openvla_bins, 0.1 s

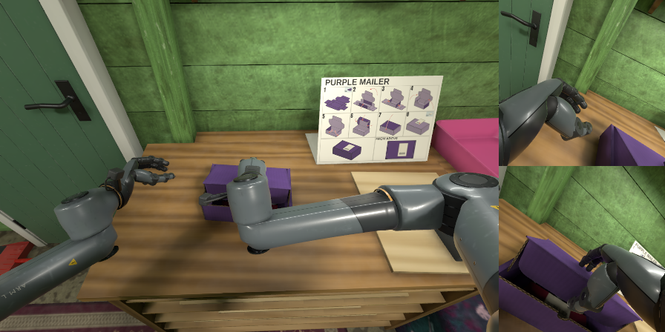R -4 53 609, 3 47 88, 8 -88 47, 68, tips 17 7 123, 28 91 125, 6 92 125, -13 42 59. L -229 13 608, 71 -1 71, 58 58 -57, 29, tips 16 -24 124, 26 -69 125, 6 -70 125, -13 -40 66. Base. Head 0 45. Camera 581, 0 -71 -71

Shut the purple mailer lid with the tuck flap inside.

128 129 128 129 129 128 145 128 128 128 128 128 128 128 128 128 128 128 129 128 128 128 128 128 128 75 128 128 128 128 128 128 128 128 128 128 128 128 128 128 128 128 128
